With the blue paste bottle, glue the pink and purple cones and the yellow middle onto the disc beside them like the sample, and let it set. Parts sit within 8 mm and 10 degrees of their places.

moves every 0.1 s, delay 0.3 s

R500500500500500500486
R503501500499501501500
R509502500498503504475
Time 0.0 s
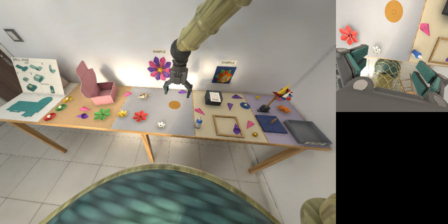C548 R512602375500600499597500476112e556467294

R520504499495506508500
R531507498492510512481
R542510499488513516500
R551512499485516518500
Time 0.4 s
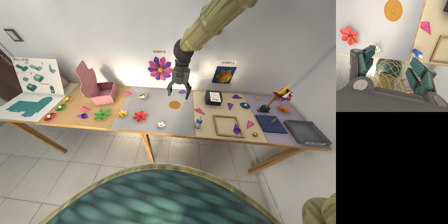C548 R515603375496600497596503473083e560467295

R556514498483518519500e590540508
R557517497481518520500
R556520497480517520500
R554525497479516519500
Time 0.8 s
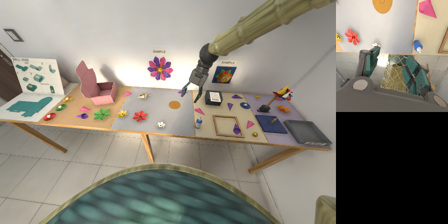C548 R534607374471594482585517451069e589476299

R548532496477515519500
R541540494476514519500
R529547492476513518500
R514551491478510516500e527569517
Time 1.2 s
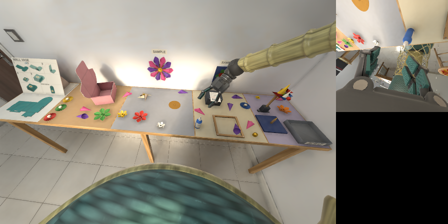C548 R558617373439573468563520425069e623498301

R501547491483507513500
R493537492488505508500
R489525492493503504500
R490514494
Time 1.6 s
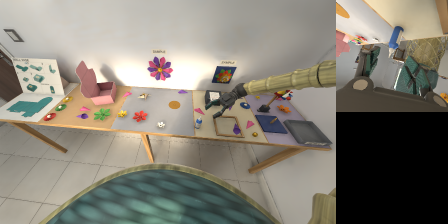C548 R568638369418541460546505411069e640527307

R493506497
R497502499500500500500
hold
hold
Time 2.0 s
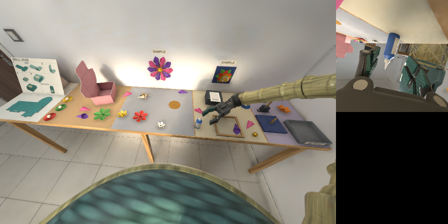C548 R565647367414533460542500409069e642540311

hold
hold
R495501499
R490503499
R486505498
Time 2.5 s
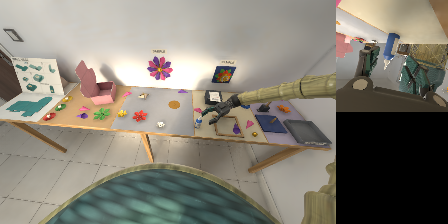C548 R565647367414532460542500409069e641540312

R483506497
R481509495
R481511494
R483512493
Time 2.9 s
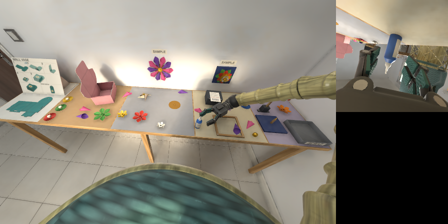C548 R560649366414532460542500409069e640541313

R486511494
R490508496
R494505497
hold
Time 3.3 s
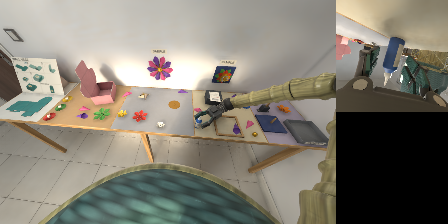C548 R553654363414532460542500409069e638543316

hold
R500500500500500500464
hold
hold
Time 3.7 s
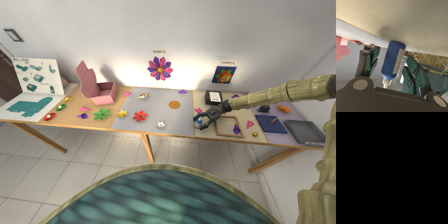C548 R551656362414532460542500409069e637544317

hold
hold
hold
R500499500500500500495
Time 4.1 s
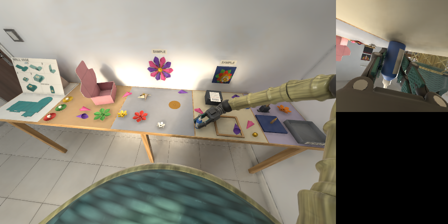C548 R551656362414532460542500409036e637544317

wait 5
R499494500
R499487500501500500500
R498476502504499500500
R496468505509499499500
R493468511519498498500
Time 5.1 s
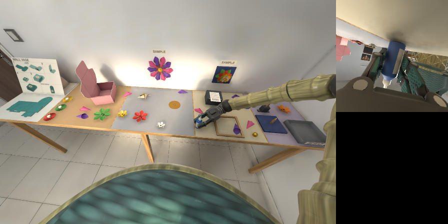C548 R551655362414532460542500409036e637544316

R489472516528497498500
R487479520532495497500
R486485522533495497500e505487488
R486489523532494496500e506492490
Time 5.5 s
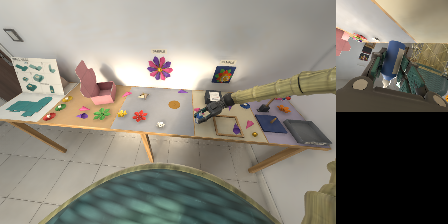C548 R549643365415539464544514411036e639534312

R486491523532494496500e504493492
R485492523533493495500
R484494523533493495500
R485496523532493494500
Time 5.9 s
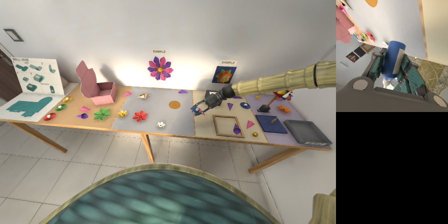C548 R543636374420557481552551431036e640527306

R485499523531492493500
R485501524532492492500
R484503524532492492500
R485505523531492491500
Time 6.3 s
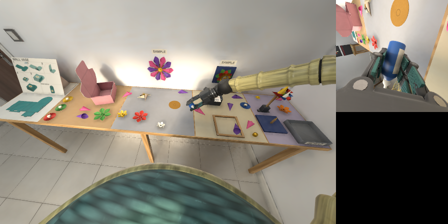C548 R537634384425566503562571468036e640525305

R485506523531492491500
R484508523531492490500
R485510523531493489500
R485512522531493489500
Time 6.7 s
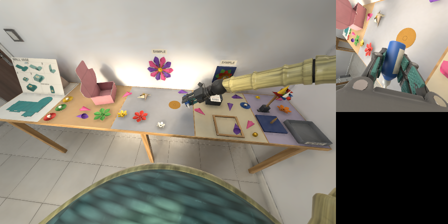C548 R530635395432568526572568511036e638526308

R485514522531494488500
R486515520529495488500
R486517519527495489500
R488520516522496491500
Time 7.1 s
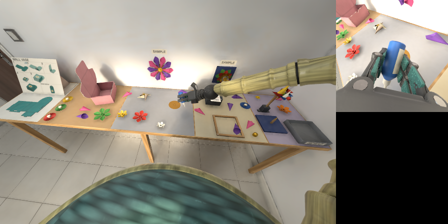C548 R523638405437561548577542547036e632529315

R490521514516498494500
R493518509509500497500
R496513504504500498500
R498507501501500499500
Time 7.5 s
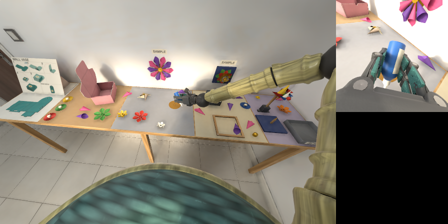C548 R517645413441548565577508564036e620532325

hold
hold
hold
R493501507
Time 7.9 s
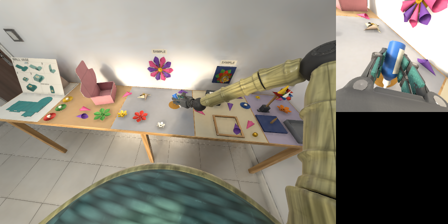C548 R515651416442544569576500565036e616536329

R486502516
R479504523
R476504525
R480502521
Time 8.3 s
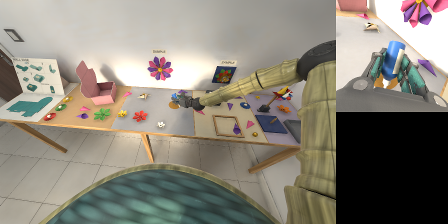C548 R513651418442544569576500564036e614537330

R487501515
R493504507
R498507502
R500507500
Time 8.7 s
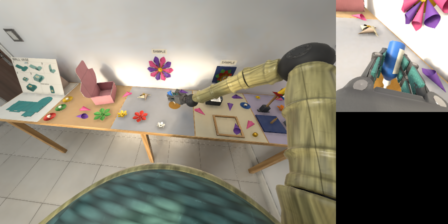C548 R504652428442544569576500565036e605540336

R500505499
R500503499
hold
R500498500
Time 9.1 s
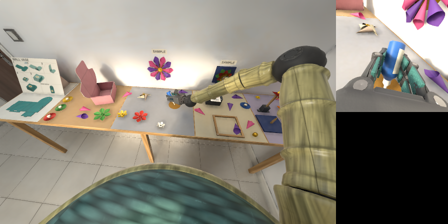C548 R503655429442544569577500564036e603543337

R502495500
R512491505
R522491510
R525493511
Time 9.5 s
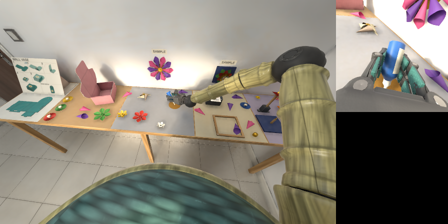C548 R503655429442544569577500564036e603543337

R520497509
R511498505
R504499502
R500500500
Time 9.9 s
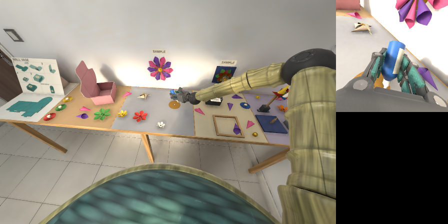C548 R512652432442544569576500564036e610544334

hold
hold
hold
R499504499
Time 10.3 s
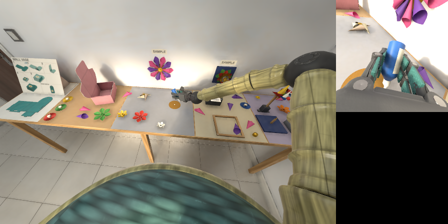C548 R514652434442544569576500564036e613545333

R499508498
R499508499
R499505500
R494501501
R490499504
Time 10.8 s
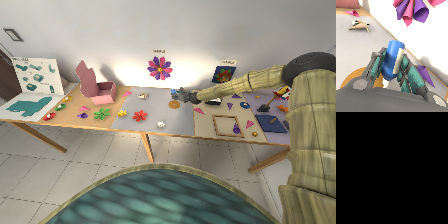C548 R514654433442544569576500564036e613546334

R489496511
R490493516
R494498511
R498504503
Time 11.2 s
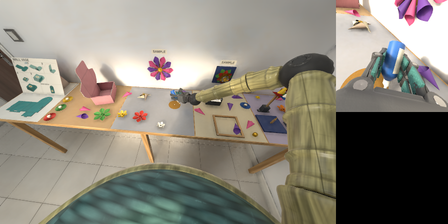C548 R511655434442544569577500564036e610547335

R495505498
R489501497
R484496501
R483493507
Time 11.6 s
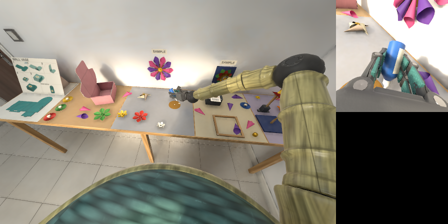C548 R509655438442544569576500564036e607548337

R489498507
R495504502
R497504495
R494501491
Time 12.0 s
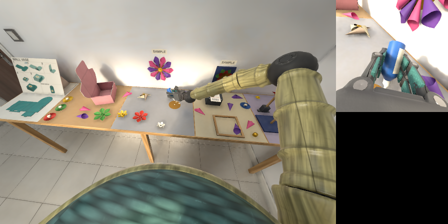C548 R503654439442544569576500564036e602547339

R486496492
R481494496
R487499499
R496504499
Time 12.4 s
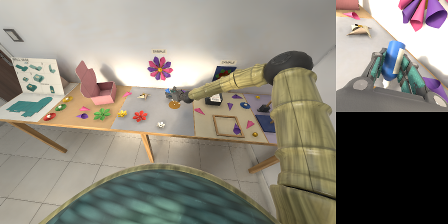C548 R500655438442544569577500564036e599547340

R500504494
R500501488
R493496485
R487493487
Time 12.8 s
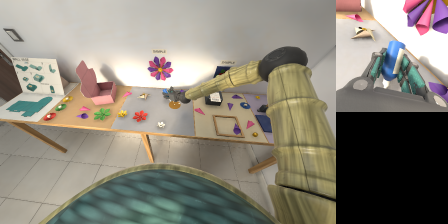C548 R495655437442544569577500564036e595545341

R490499492
R497505496
R503505495
R506501491
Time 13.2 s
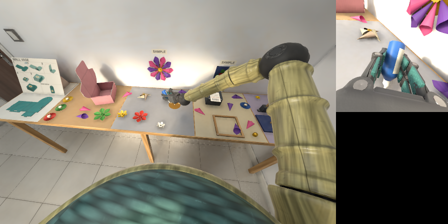C548 R493654431442544569577500564036e592541341

R502495485
R498493482
R497498487
R499505495
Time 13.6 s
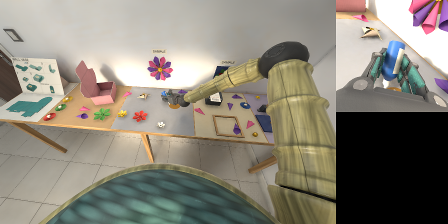C548 R493655429442544569577500564036e592541341

R505506499
R510501497
R512495489e514496494
R509493484e513491493
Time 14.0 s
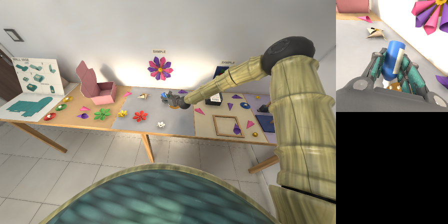C548 R493655423442544569577500564036e592538340

R504499488
R502505496
R505506502
R511501503
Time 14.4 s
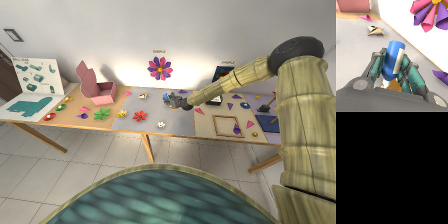C548 R497654420442544569577500564036e596536338

R516495498
R516493492
R510498493
R504505498
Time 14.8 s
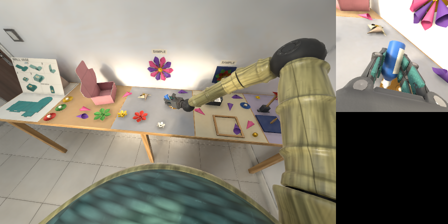C548 R500656419442544569577500564036e599538337

R503505505
R506501509
R513495507
R518493503
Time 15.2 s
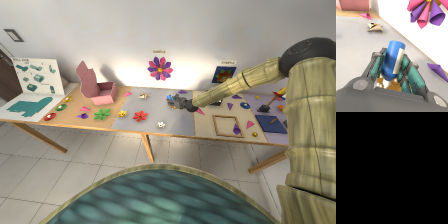C548 R504655417442544569577500564036e604537336

R513498501
R505505501
R500505506
R500501511
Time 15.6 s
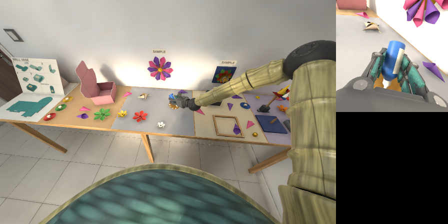C548 R510654420442544569576500564036e608538334

R506495513
R512493513
R510498508
R503505503
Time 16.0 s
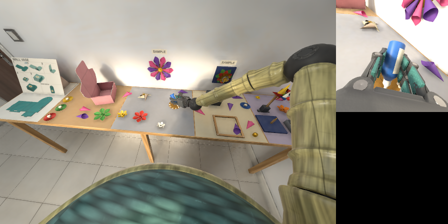C548 R511656422442544569576500564036e609541334

R496505505
R493500506
R494492495
R497486482
